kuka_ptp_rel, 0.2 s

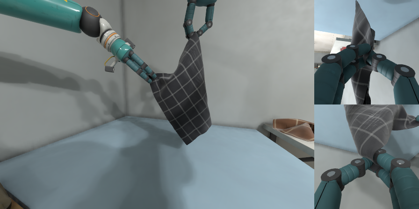R joints 135 63 -76 82 101 -98 -38, 568 -171 373, 33 2 -95, 2 100 3, 0, tips 0 2 142, 12 1 147, -12 5 148. L joints 113 57 -77 86 -49 52 41, 570 -17 240, 7 -75 -66, 100 0 10, 0, tips 0 5 145, 12 -2 146, -12 -2 147. Torso joints 424. Base. Head -5 8. Camera 194 -8 197, 99 -9 -14, -9 -100 0

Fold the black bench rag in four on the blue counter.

R: PTP_REL {A1 -0.50, A2 0.16, A3 -0.39, A4 0.81, A5 -0.50, A6 0.20, A7 7.77}
R: GRIP(0.1)
L: PTP_REL {A1 3.03, A2 0.00, A3 -1.74, A4 -0.23, A5 -2.24, A6 2.42, A7 2.40}
